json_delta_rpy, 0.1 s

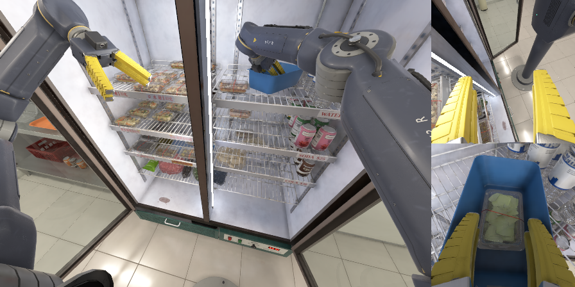R 874 -120 271, 56 -53 -64, -69 -73 0, 84. L 471 325 326, -23 -73 -64, -96 30 0, 100. Camera 103 15 475, 75 13 -65, 18 -98 0

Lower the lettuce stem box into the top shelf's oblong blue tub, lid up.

{"right": {"position": {"x": 0.2, "y": -0.1, "z": 9.8}}, "left": {"grip": 0.90}}
